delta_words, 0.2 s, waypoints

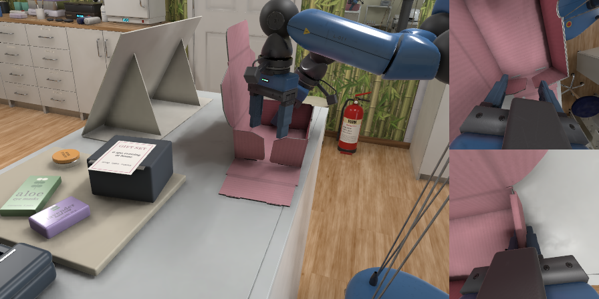R 157 360 926, -43 90 12, 27 0 96, 13. L 104 296 724, -1 100 1, 69 2 -72, 66. Base. Camera 381, 1 44 90, 100 -3 0

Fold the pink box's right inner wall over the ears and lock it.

R down 19 tipleft 1 close 4 L left 4 up 6 near 2 ccw 4 open 17 B500500500
